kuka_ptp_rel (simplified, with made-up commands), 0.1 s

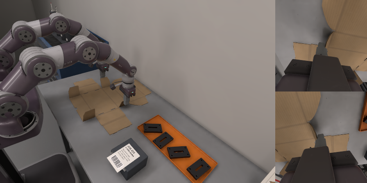R joints -4 49 22 60 0 50 4, 567 -151 60, -1 0 -100, 1 -100 0, 0. L joints -3 51 14 68 0 47 4, 565 161 61, 1 0 -100, 1 -100 0, 0. Torso joints 685. Base. Camera 145 -751 683, 52 62 -59, 81 -58 9

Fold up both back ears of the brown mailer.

R: PTP_REL {A1 -1.24, A2 0.47, A3 -0.23, A4 -0.48, A5 0.00, A6 0.21, A7 1.24}
R: GRIP(0.2)
L: PTP_REL {A1 -1.38, A2 0.33, A3 -0.13, A4 -0.42, A5 -0.02, A6 0.21, A7 1.39}
